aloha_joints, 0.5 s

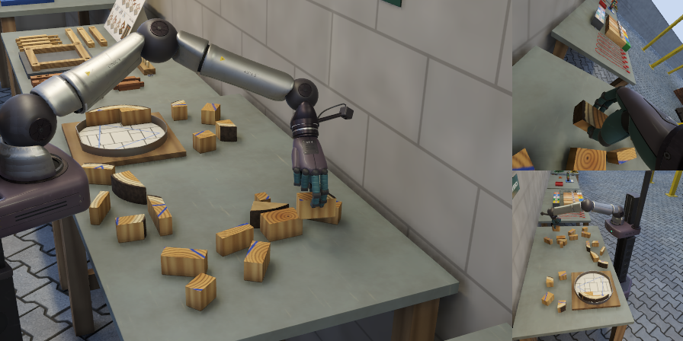R joints -5 72 -55 61 15 67 93, 587 -306 128, -1 -1 -100, -51 -86 2, 31, tips 15 24 124, 24 70 125, 6 71 125, -10 43 55, -22 42 51. Torso joints 768. Base. Camera -427 -1343 892, 57 70 -44, 78 -63 1
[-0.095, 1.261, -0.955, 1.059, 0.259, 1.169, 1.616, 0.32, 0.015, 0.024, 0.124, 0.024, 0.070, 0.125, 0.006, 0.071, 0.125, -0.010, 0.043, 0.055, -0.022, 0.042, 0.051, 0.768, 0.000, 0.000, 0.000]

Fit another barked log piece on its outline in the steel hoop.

[-0.096, 1.261, -0.956, 1.059, 0.259, 1.170, 1.616, 0.17, 0.017, 0.049, 0.116, 0.022, 0.057, 0.122, 0.006, 0.059, 0.121, -0.010, 0.043, 0.055, -0.021, 0.041, 0.051, 0.769, 0.005, 0.078, -0.029]
